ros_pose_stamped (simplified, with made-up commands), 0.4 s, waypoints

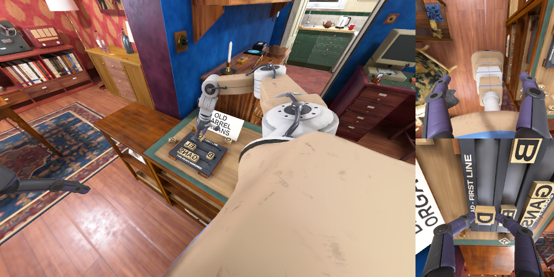R 384 -516 77, 21 -1 -98, 3 100 0, 31, tips 0 -24 146, 0 24 146. L 345 30 339, 0 0 -100, 0 -100 0, 126, tips 0 75 146, 0 -74 147. Base. Head -58 45. Camera 62 -72 613, 37 -60 -71, -85 -53 0
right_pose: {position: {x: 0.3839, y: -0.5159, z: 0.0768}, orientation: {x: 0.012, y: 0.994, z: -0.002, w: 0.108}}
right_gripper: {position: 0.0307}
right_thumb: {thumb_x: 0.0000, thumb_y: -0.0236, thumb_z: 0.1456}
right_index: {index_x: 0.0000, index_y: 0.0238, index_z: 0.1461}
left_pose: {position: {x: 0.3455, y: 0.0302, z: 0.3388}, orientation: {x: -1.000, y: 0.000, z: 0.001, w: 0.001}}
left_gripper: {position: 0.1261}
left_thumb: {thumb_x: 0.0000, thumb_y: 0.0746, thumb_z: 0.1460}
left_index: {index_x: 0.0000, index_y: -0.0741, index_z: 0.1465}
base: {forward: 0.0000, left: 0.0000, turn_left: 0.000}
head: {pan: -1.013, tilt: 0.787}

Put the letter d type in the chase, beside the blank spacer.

right_pose: {position: {x: 0.3871, y: -0.5155, z: 0.0684}, orientation: {x: -0.001, y: 0.994, z: 0.000, w: 0.107}}
right_gripper: {position: 0.0162}
right_thumb: {thumb_x: 0.0000, thumb_y: -0.0110, thumb_z: 0.1415}
right_index: {index_x: 0.0000, index_y: 0.0045, index_z: 0.1395}
left_pose: {position: {x: 0.3455, y: 0.0303, z: 0.3387}, orientation: {x: -1.000, y: 0.000, z: 0.001, w: 0.001}}
base: {forward: -0.0005, left: 0.0000, turn_left: 0.000}
